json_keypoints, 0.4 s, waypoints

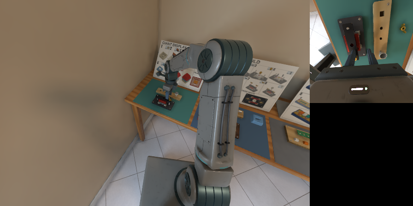R 558 136 70, -1 -1 -100, 92 -39 -1, 35. Base. Camera 0 161 635, 64 8 -76, 13 -99 0
{"arm": {"points": [559.4, 136.7, 189.9, 532.9, 147.0, 70.1, 583.8, 125.2, 69.8]}, "base": [0.0, 0.0, 0.000]}

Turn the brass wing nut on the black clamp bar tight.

{"arm": {"points": [553.1, 97.9, 189.5, 526.2, 107.2, 69.8, 577.6, 88.2, 69.3]}}
